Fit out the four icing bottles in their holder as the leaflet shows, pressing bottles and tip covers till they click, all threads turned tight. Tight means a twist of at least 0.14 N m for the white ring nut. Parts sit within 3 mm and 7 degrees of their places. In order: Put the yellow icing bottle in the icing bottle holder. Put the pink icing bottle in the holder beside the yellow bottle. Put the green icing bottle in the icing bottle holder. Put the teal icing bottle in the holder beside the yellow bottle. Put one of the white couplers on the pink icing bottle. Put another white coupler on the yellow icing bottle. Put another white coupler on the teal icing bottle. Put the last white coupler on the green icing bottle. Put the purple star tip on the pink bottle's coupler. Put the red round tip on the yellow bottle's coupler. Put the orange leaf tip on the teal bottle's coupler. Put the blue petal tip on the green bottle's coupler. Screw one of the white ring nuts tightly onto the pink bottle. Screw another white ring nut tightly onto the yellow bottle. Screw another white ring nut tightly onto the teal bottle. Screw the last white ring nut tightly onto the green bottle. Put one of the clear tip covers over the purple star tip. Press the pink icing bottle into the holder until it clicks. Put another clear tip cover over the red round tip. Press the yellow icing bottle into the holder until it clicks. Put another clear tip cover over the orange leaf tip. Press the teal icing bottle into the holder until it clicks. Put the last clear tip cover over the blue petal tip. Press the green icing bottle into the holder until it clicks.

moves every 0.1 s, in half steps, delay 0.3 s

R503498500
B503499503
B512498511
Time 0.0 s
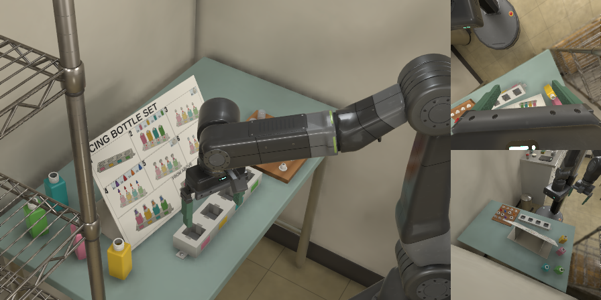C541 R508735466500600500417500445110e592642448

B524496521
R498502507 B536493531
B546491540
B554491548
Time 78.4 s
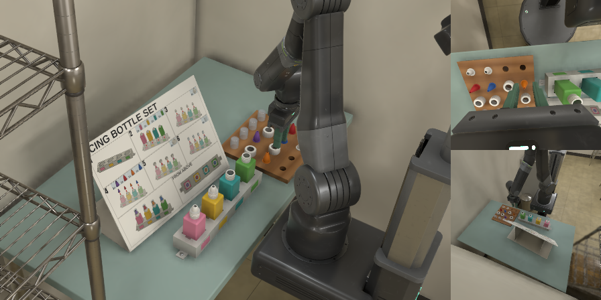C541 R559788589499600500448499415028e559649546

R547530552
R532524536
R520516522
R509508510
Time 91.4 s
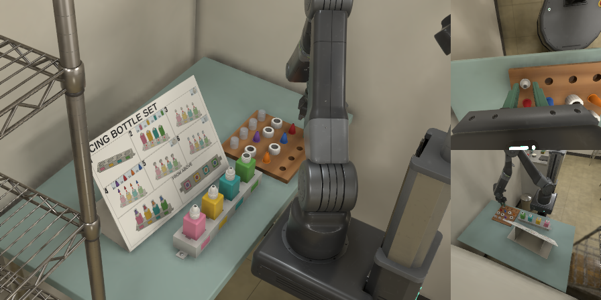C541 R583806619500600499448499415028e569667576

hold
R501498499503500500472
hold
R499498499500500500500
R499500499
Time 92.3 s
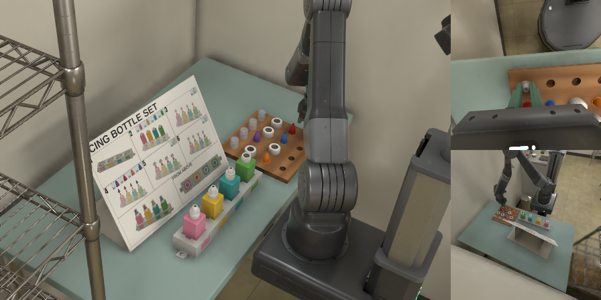C541 R583808620500600500448500415015e569668577

R500484497
R496466496
R484444482
R468432467
R451432448
R440442436
R432452429
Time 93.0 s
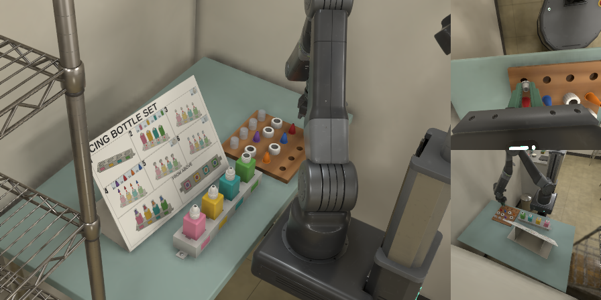C541 R580799617500600500448500415015e567660567

R431458428
R429464426
R428468425
R427470424
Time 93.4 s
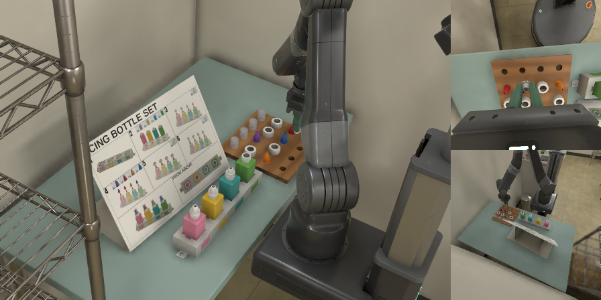C541 R567787604500600501448501415015e561650551

R427472424
R427478424
R427482424
R430488431
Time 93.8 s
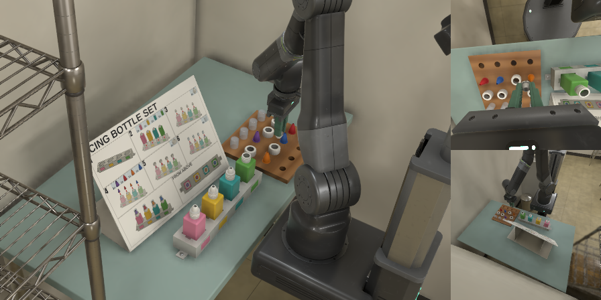C541 R552780588501600501448501415015e557644534

R440494438
R456500456
R472502474
R487502488
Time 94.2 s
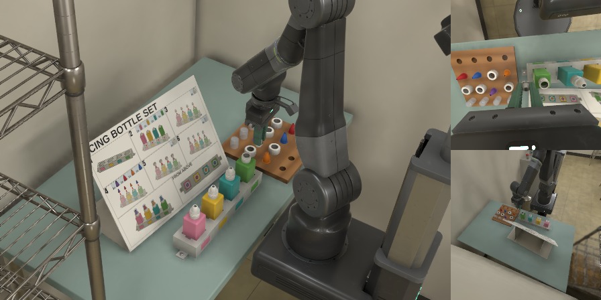C541 R537777572501600501448501415015e555642523

R496502496
hold
hold
hold
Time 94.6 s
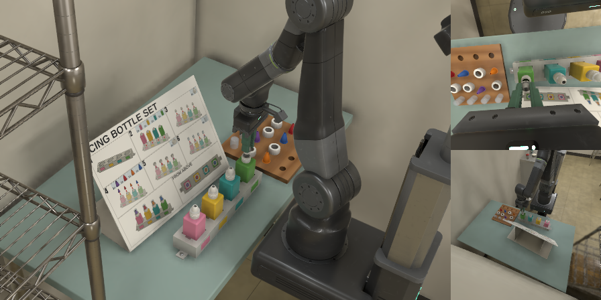C541 R532777567500600500448500415015e554642522

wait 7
R503506500
R503512500
R501516499
R501516499
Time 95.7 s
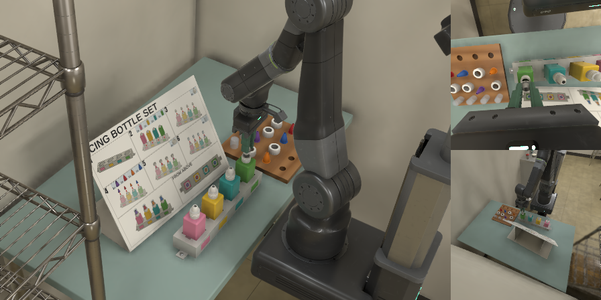C541 R532778568500600500448500415015e553642522

R500516500
R500512500
hold
hold
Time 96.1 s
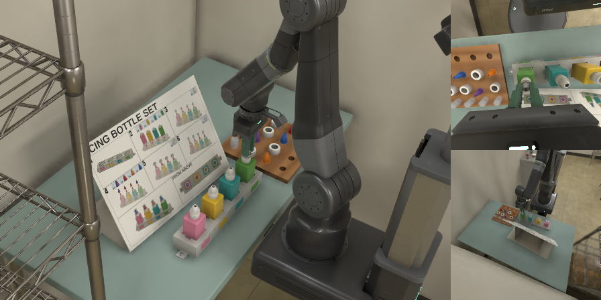C541 R532782568500600500448500415015e551643525

R500502497500502500513
hold
hold
hold
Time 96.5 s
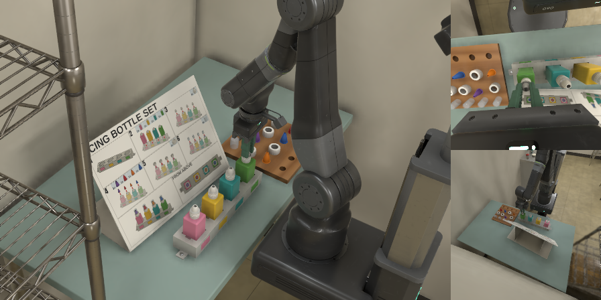C541 R532782568500600500448500415015e550643525

R500500500
hold
hold
hold
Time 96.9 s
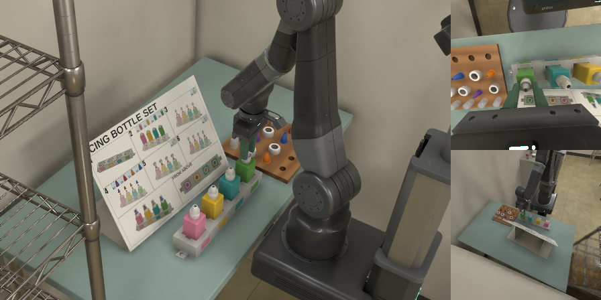C541 R532783568500600500447500415028e550643526

R501484499
R501470501500498500504
R506466522500494500500
R510474545500488500500
R517498573500480500500
R520522592500474500500
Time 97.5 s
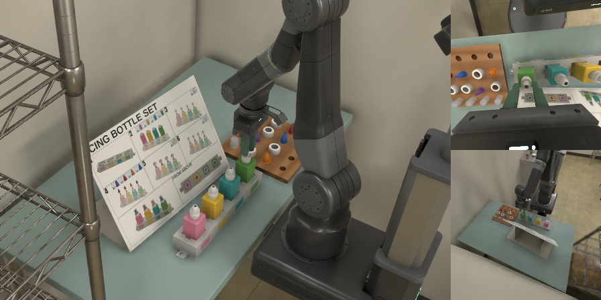C541 R532778569500600500449500414028e553642523

R523538600500472500500
R523544598501470499500
R523548595501470499500
R520552592503472500500
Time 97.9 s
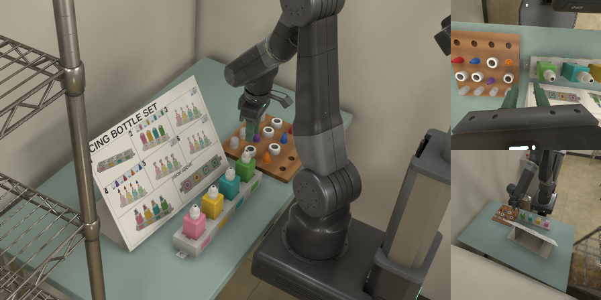C541 R536781588499600499465499406032e551646537

R519552585503478500500
R517548570501484499500
R511536549501490499500
R507524529
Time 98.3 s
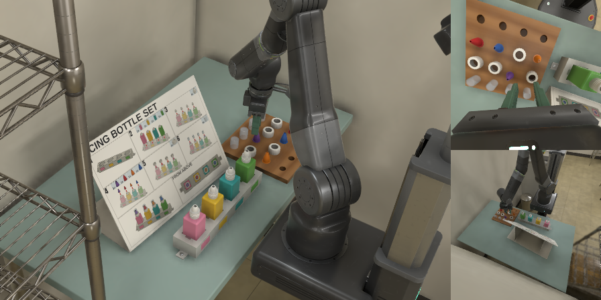C541 R541792607500600500484499401032e547656556

R504510513
hold
hold
hold
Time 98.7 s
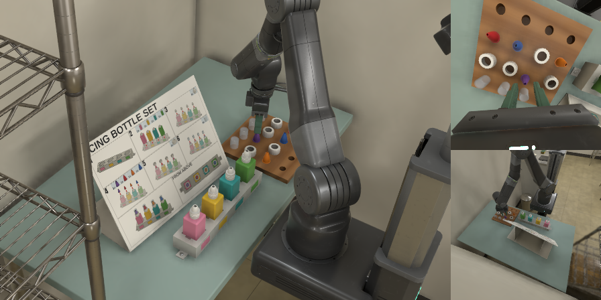C541 R543798615500600500488500401032e546662564

hold
hold
R499498496
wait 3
R502512496
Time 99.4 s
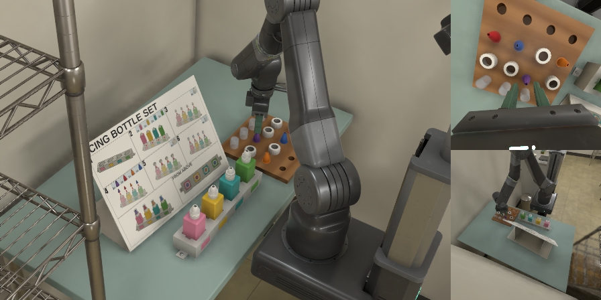C541 R542798615500600500488500401032e546662564

R500528494
R500536497
R499536499
R500530497
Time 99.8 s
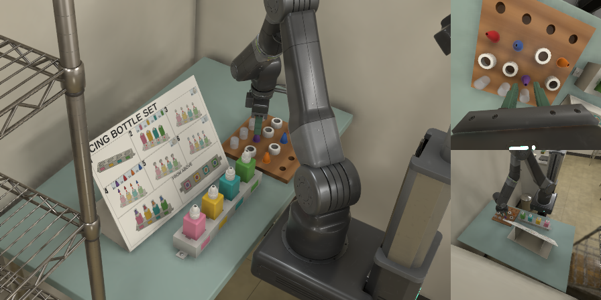C541 R542801615500600500488500401032e546663566

R500522497
R500512497
hold
hold
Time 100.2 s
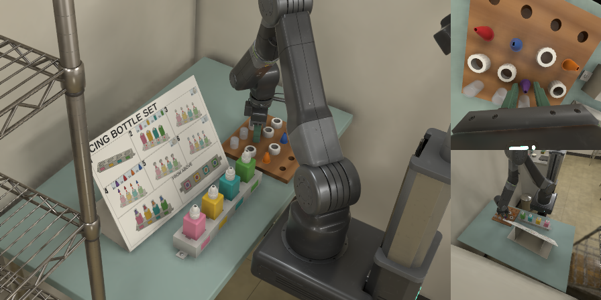C541 R542807615500600500488500401032e544667570

R501496499500500500468
hold
R500498497
hold
hold
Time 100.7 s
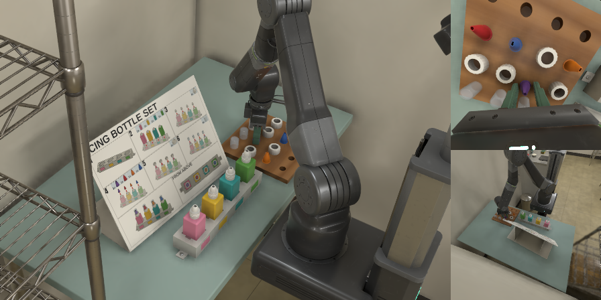C541 R542808615500600500488500401032e543668571

hold
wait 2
R500484497
R500464497
R498436489
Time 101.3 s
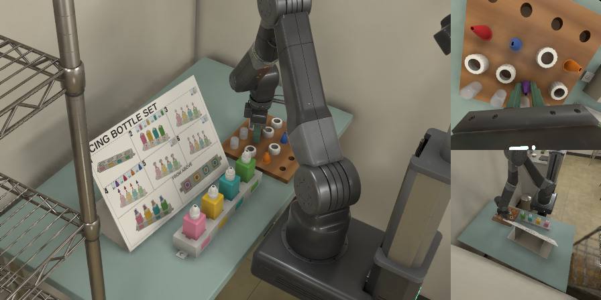C541 R542808615500600500488500401019e543668571

R494416478
R485408462
R478412448500502500500
R471422432
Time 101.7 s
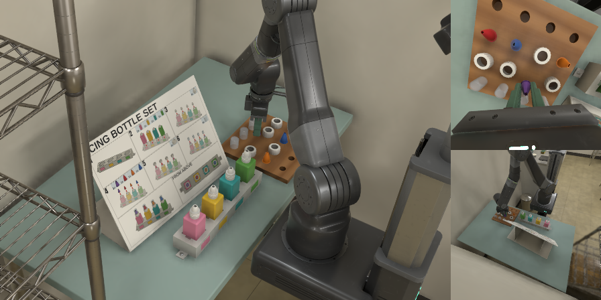C541 R541796613500600500488500401019e546660562

R468436422
R464450412
R460460407
R460470404
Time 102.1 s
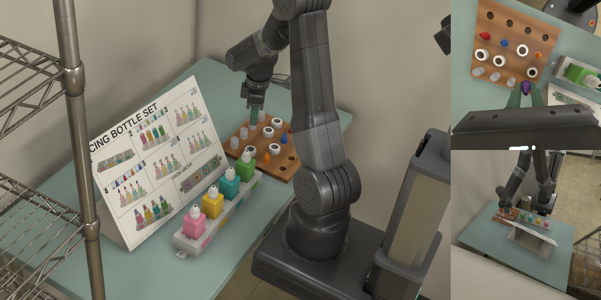C541 R536779600500600501487501401019e550649542

R459478403499502501500
R458484401
R456490400
R456496400
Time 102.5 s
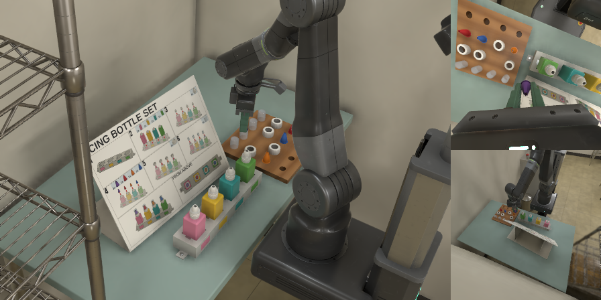C541 R527772579500600501487501401019e553643525

R458498401
R458502401499502501500
R456506400
R456508400
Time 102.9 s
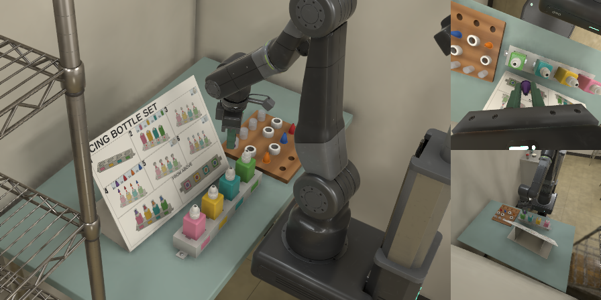C541 R518771558500600501487501401019e556640513

R456510400
R456512403
R457514404
R461516411497502500500
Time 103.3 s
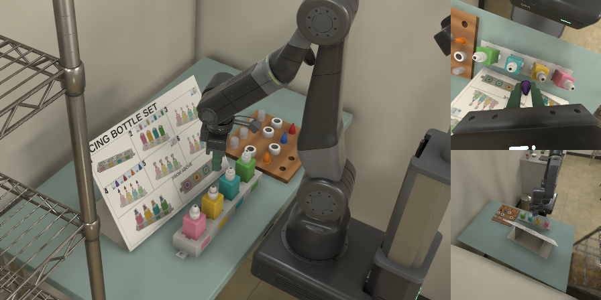C541 R509772537500600501486501401019e556640507

R466516423
R474512443
R482508465
R491504484
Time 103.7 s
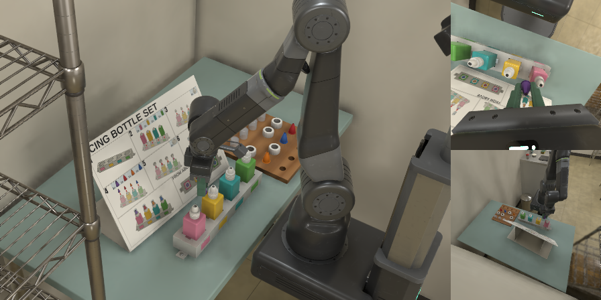C541 R501775518501600501485501401019e550641502

hold
R500500500
hold
hold
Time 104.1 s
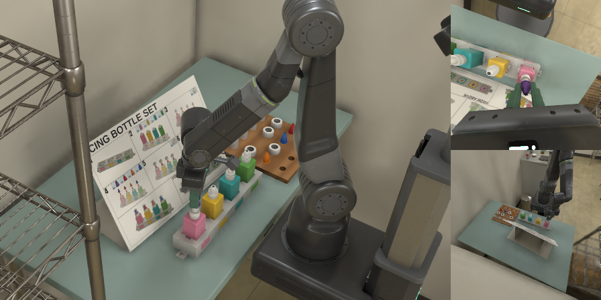C541 R498776513500600500485500401019e548641500

hold
R501500501
R503502503
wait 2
R500498500
hold
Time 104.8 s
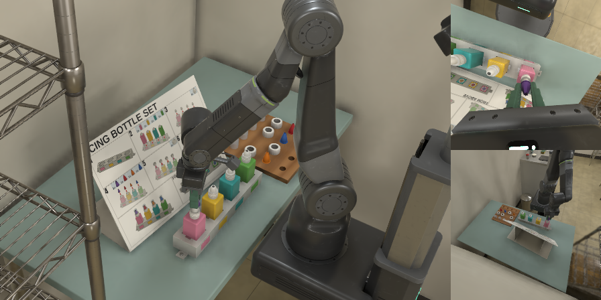C541 R498777513500600500485500401019e548641501

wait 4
R501506501
R501512501
R501514501
R500512500
R500512500
R500512500
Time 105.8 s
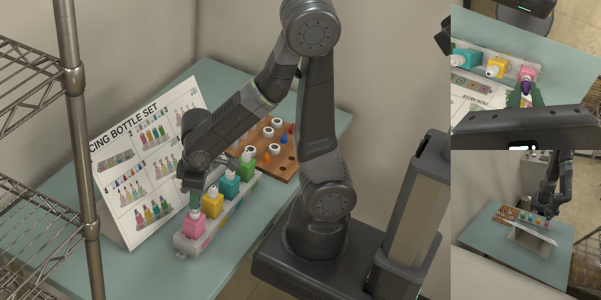C541 R498778514500600500485500401019e546642500

R503512500
R503510500
hold
R501502501
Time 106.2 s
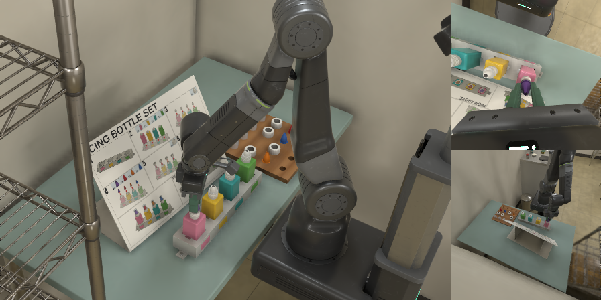C541 R498781513500600500485500401019e542643500

hold
hold
R501502501501500501513
hold
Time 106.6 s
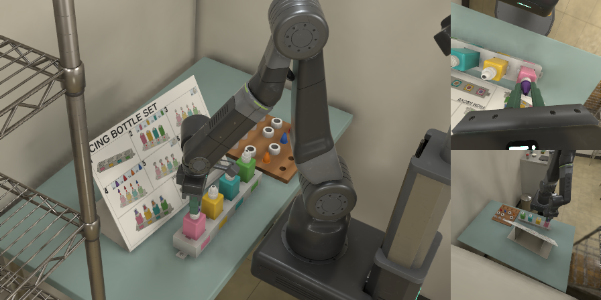C541 R498782513500600500485500401019e542643500

hold
hold
hold
hold
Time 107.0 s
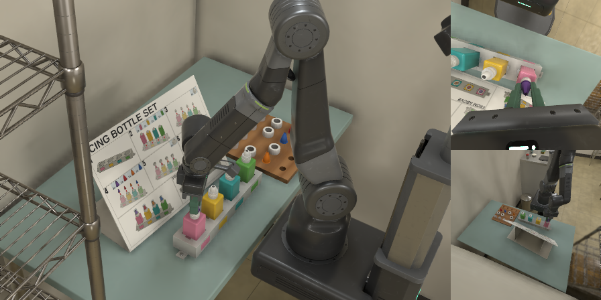C541 R498782513500600500485500401029e542643500

R500498500
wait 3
R501488501
R503476500
R503462500
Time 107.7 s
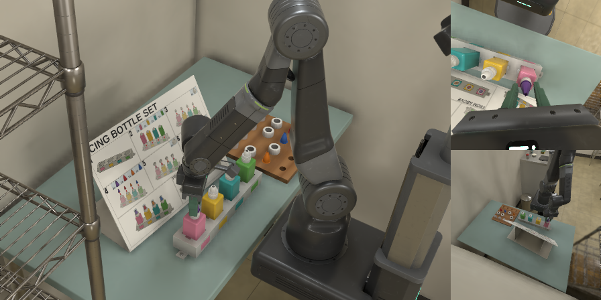C541 R498782513500600500485500401032e542643500

R503454503
R514454522500502500500
R530460546500506500500
R546476569499508499500
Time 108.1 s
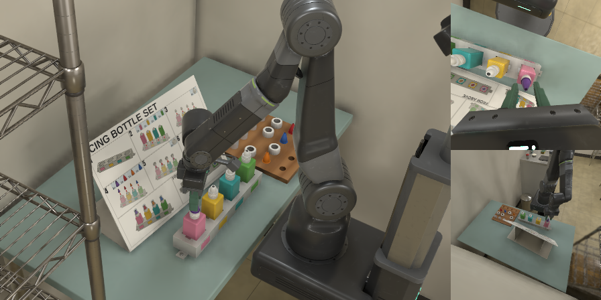C541 R498775514499600500485500401032e551640501

R556490587499508499500
R560502594500510500500
R561508593503510500500
R561510593503510500500
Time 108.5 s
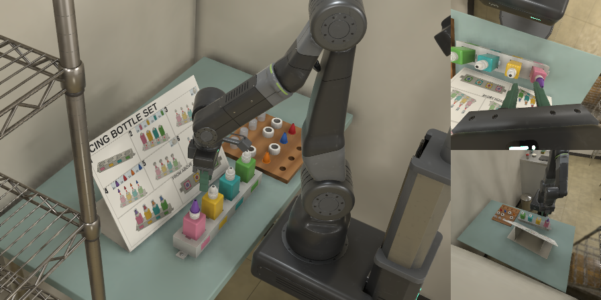C541 R507769527500600499480499402032e561639504

R560512594501510499500
R560516594501510499500
R560520594503508497500
R560520594503508497500
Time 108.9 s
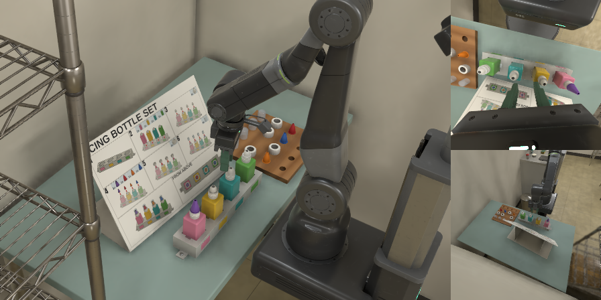C541 R520771547499600499473499404032e561639508

R561522593501510499500
R558522593501510499500
R558524593501510499500
R560526591501510499500
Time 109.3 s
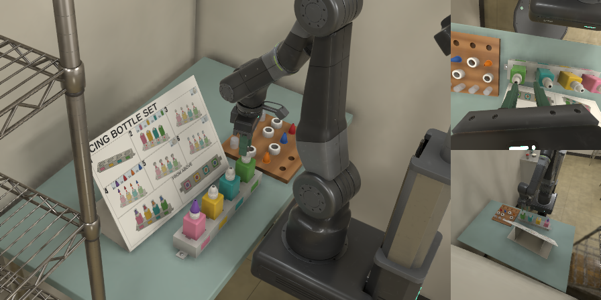C541 R533775567499600499466499406032e556641519

R560528591501510499500
R560528591503510497500
R559528590503510497500
R559530590501510499500
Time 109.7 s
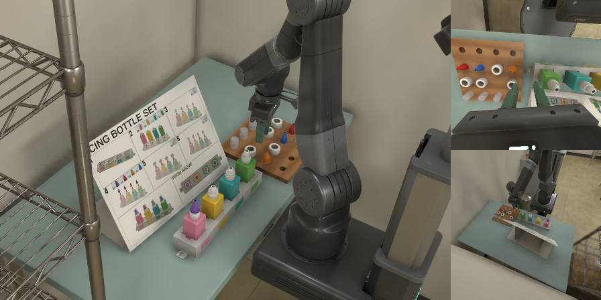C541 R545780587499600499459499409032e555645536

R559534590501508499500
R557536588501508499500
R555538585501510499500
R551538578503508500500
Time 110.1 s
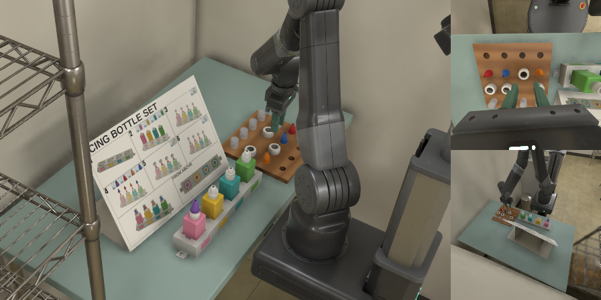C541 R558787606500600499453499412032e557652553

R543536566503506500500
R531528547
R520520528
R508510512
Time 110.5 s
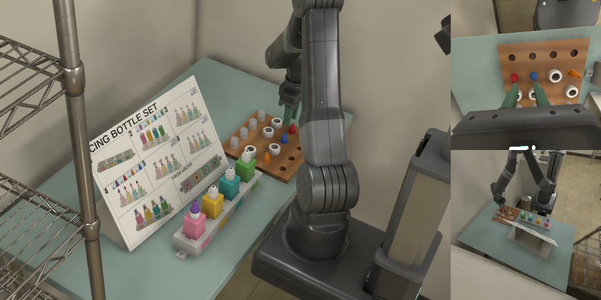C541 R569795623499600500448500415032e562662568

hold
R499498499500500500500
R500498497
hold
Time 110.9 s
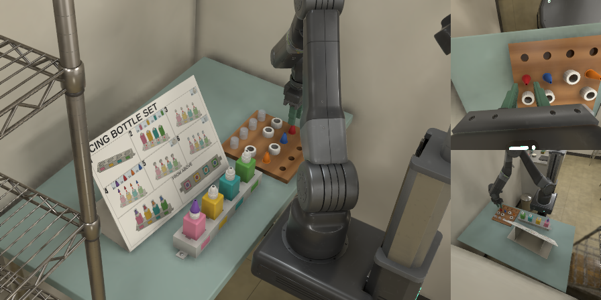C541 R571798628500600500448500415032e563665572

hold
hold
hold
R499498496
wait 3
R499512499
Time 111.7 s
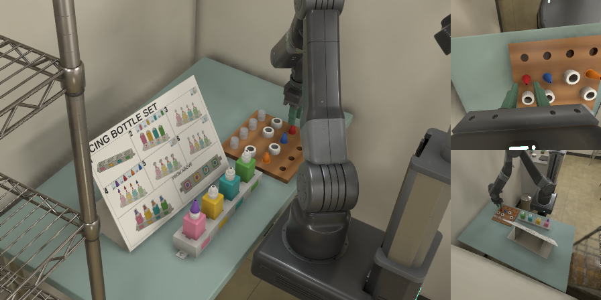C541 R571798627500600500447500415032e563664572

R497528497
R499538496
R500536497
R500530497
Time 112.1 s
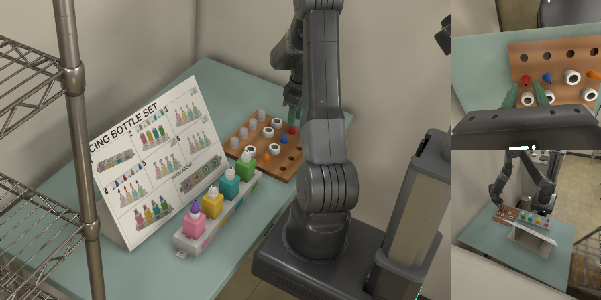C541 R571801627500600500447500415032e562666574

R499522499
hold
hold
R501498499
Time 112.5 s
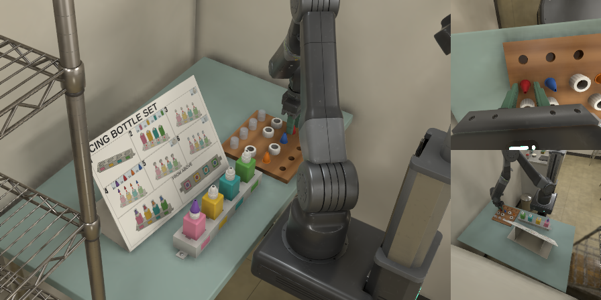C541 R571808627500600500447500415032e562670578

R500500497500500500468
hold
hold
hold
R501498499
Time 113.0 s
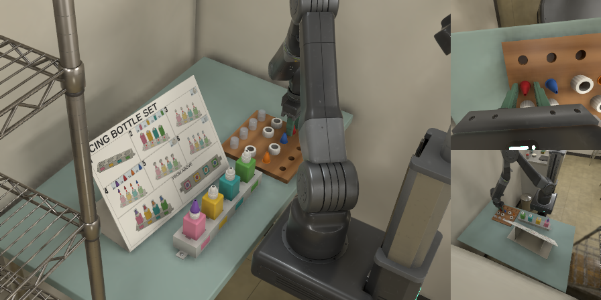C541 R571808627500600500447500415031e562671579

hold
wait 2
R500482497
R498464494
R487444479
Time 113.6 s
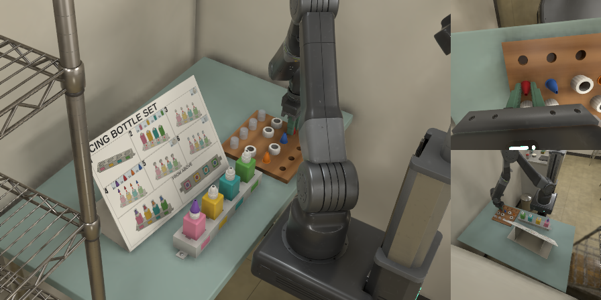C541 R571808627500600500447500415019e562671579

R475432460
R465430443
R457438431
R452448422
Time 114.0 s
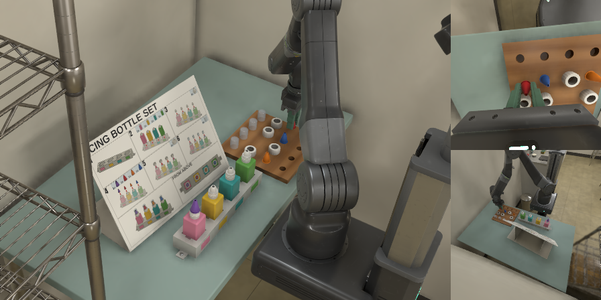C541 R568797623500600500448500415019e561663570

R449456419
R448462418
R447466416
R445468415
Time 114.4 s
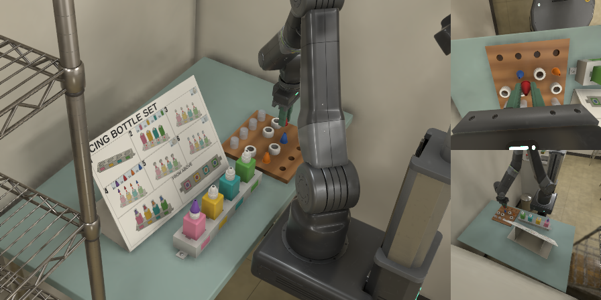C541 R558786607500600501448500415019e558652553

R444472413
R446476412
R446478412
R444480413
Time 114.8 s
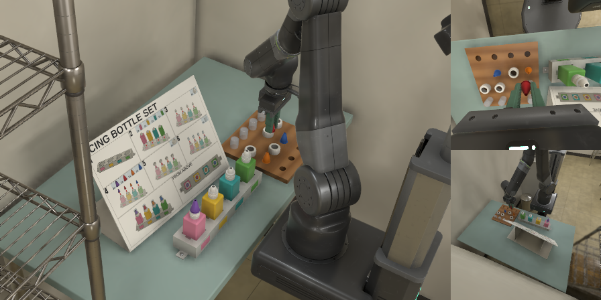C541 R546779589500600501447501415019e556645536

R444484413
R444486413
R443488412
R443492412
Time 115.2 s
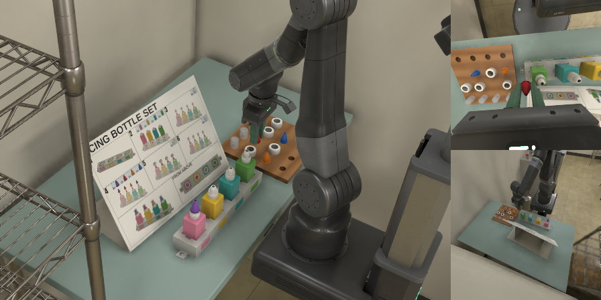C541 R535775571500600501447501415019e557641521

R443496412
R443500412
R443504415
R449510422
